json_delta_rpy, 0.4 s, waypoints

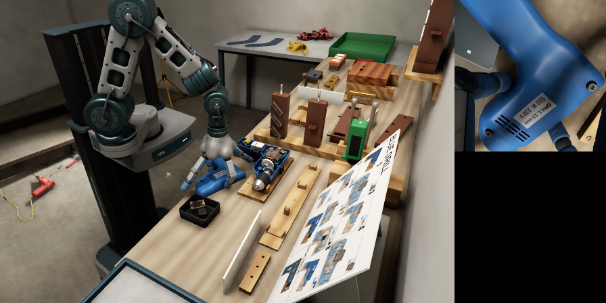R 373 43 20, -1 -2 -100, 96 -28 0, 68, tips 0 -43 158, 124 0 138, 0 44 158, -124 0 138. Base. Camera 884 -537 624, -53 65 -55, 79 62 -3

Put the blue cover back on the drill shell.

{"arm": {"position": {"x": 0.0, "y": -0.1, "z": 16.5}, "grip": 0.31, "thumb": {"thumb_x": 0.0, "thumb_y": 42.7, "thumb_z": -23.9}, "index": {"index_x": -9.4, "index_y": 0.0, "index_z": 7.2}, "middle": {"middle_x": 0.0, "middle_y": -61.2, "middle_z": -42.6}, "ring": {"ring_x": 11.0, "ring_y": 0.0, "ring_z": 8.5}}}
